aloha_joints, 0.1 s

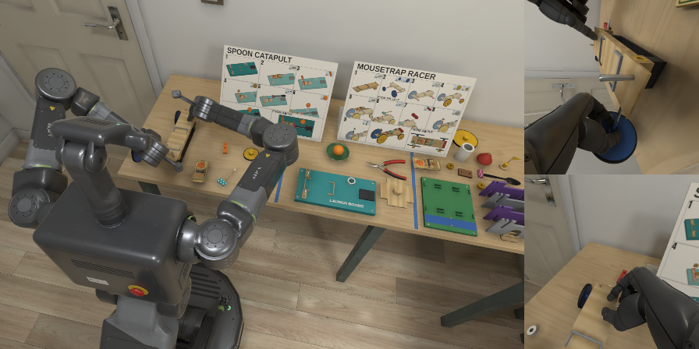R joints 99 20 -102 87 58 -43 94, 602 56 82, 0 50 -86, 100 0 0, 5, tips 16 32 124, 15 61 125, 7 43 75, -10 40 66, -22 39 59. L joints 116 18 -126 125 59 -103 92, 426 183 59, 1 69 -72, -100 1 0, 3, tips 15 -35 124, 16 -61 125, 6 -45 63, -10 -42 56, -22 -42 51. Torso joints 215. Base. Camera -227 -367 1023, 55 9 -83, 20 -98 2
[2.018, 0.317, -2.192, 2.175, 1.027, -1.791, 1.600, 0.03, 0.015, -0.035, 0.124, 0.016, -0.061, 0.125, 0.006, -0.045, 0.063, -0.010, -0.042, 0.056, -0.022, -0.042, 0.051, 1.732, 0.356, -1.775, 1.521, 1.017, -0.756, 1.649, 0.05, 0.016, 0.032, 0.124, 0.015, 0.061, 0.125, 0.007, 0.043, 0.075, -0.010, 0.040, 0.066, -0.022, 0.039, 0.059, 0.215, 0.000, 0.000, 0.000]

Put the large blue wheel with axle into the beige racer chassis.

[2.013, 0.299, -2.181, 2.164, 1.037, -1.798, 1.603, 0.00, 0.016, -0.046, 0.121, 0.017, -0.051, 0.122, 0.006, -0.045, 0.062, -0.010, -0.043, 0.056, -0.021, -0.042, 0.051, 1.729, 0.355, -1.777, 1.520, 1.015, -0.755, 1.649, 0.05, 0.014, 0.032, 0.124, 0.015, 0.061, 0.126, 0.007, 0.043, 0.075, -0.010, 0.040, 0.066, -0.022, 0.039, 0.059, 0.215, 0.000, 0.000, 0.000]
